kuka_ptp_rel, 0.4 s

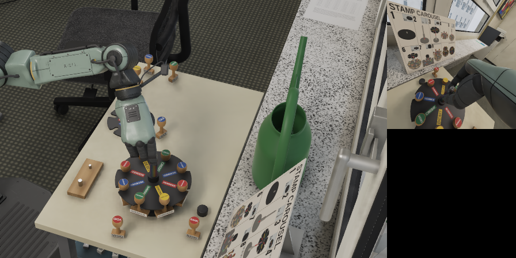R joints -19 7 102 -32 -87 74, 606 79 897, 17 12 -98, 57 -82 0, 8, tips 20 37 149, 21 73 151, 8 54 76, -13 51 67. Torso joints 724. Camera 1156 -827 2032, -31 64 -70, 88 47 4

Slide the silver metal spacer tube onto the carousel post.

PTP_REL {A1 -0.89, A2 -2.59, A3 5.84, A4 -0.31, A5 -3.20, A6 -1.06}
GRIP(18.9)
SET_thumb({thumb_x 0.3, thumb_y -8.9, thumb_z -0.7})
SET_index({index_x -1.0, index_y 9.7, index_z -0.8})
SET_middle({middle_x 0.1, middle_y 1.8, middle_z 3.6})
SET_ring({ring_x 0.0, ring_y -1.6, ring_z 5.8})
